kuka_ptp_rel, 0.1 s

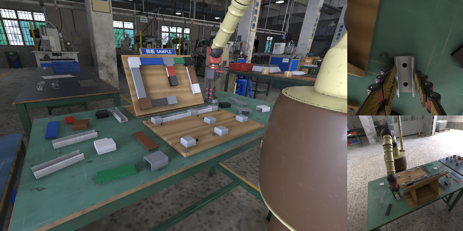R joints 32 43 28 68 0 41 -34, 612 -362 28, 0 0 -100, 4 -100 0, 35. Torso joints 287. Base. Camera 98 597 307, 61 -71 -36, -75 -66 2

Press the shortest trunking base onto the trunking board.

PTP_REL {A1 0.20, A2 -1.97, A3 -0.07, A4 1.27, A5 0.00, A6 0.75, A7 -0.20}
GRIP(0.0)
